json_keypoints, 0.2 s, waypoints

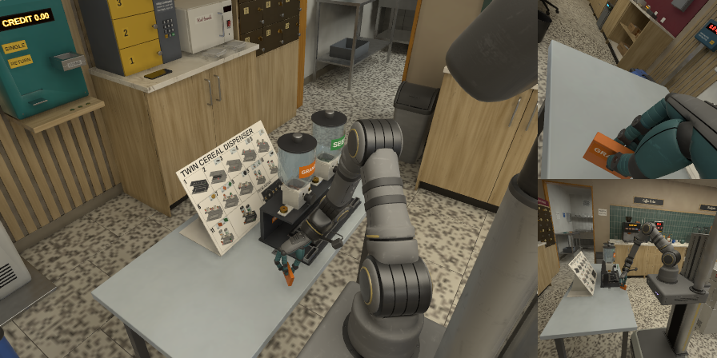R 356 -118 83, -2 22 -98, 66 74 16, 5, tips 12 28 105, 18 45 106, 3 48 105. Base. Camera -24 485 887, 48 -66 -57, -81 -59 -1
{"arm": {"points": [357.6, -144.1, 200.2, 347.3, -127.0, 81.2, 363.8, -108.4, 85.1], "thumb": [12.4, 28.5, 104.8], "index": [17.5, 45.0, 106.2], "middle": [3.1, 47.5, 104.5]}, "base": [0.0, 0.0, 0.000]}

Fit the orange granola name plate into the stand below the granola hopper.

{"arm": {"points": [344.3, -194.8, 200.3, 348.9, -169.0, 82.7, 365.8, -159.2, 87.2], "thumb": [15.8, 46.8, 98.4], "index": [16.4, 30.7, 100.3], "middle": [3.4, 43.0, 102.3]}}
